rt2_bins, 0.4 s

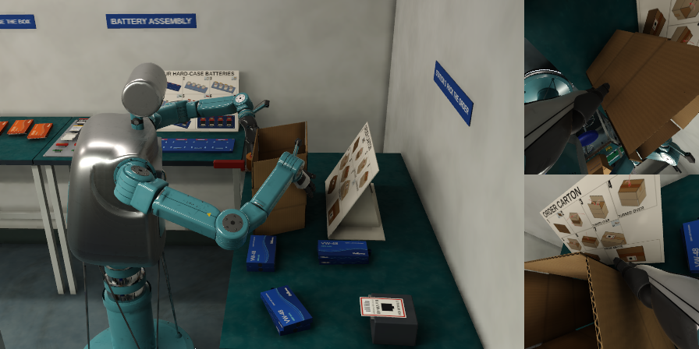R 589 -19 195, -25 92 -30, 71 -4 -70, 29, tips 55 104 74, 26 143 97, 4 153 102. L 516 190 249, 4 -98 21, 0 21 98, 30, tips 55 -104 74, 26 -143 97, 5 -154 101. Base. Camera 221 -1725 1066, 14 88 -45, 99 -16 -1

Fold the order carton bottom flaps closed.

0 137 107 128 128 128 120 179 128 128 128 128 128 128 128 128 128 122 149 128 128 128 120 177 128 128 128 128 127 128 128 128 128 128 128 128
